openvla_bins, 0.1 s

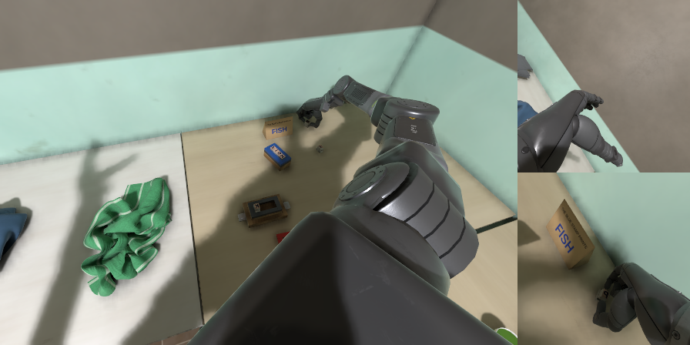R 204 -204 894, -2 61 79, -74 -54 40, 14, tips 17 27 106, 17 67 107, 7 44 74, -10 40 65, -21 40 59. L -472 56 85, 35 -79 51, 93 35 -11, 96, tips 15 12 123, 21 -106 124, 4 -106 125, -13 -107 122, -28 -104 102. Base. Head -46 52. Camera 1392, 2 -61 -80

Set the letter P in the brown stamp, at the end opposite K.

128 128 128 128 128 128 31 128 128 128 128 127 128 128 128 128 128 128 128 128 127 128 128 128 128 128 128 128 255 128 128 128 128 128 128 128 128 128 128 128 128 128 128 128 128 128 128 128 128
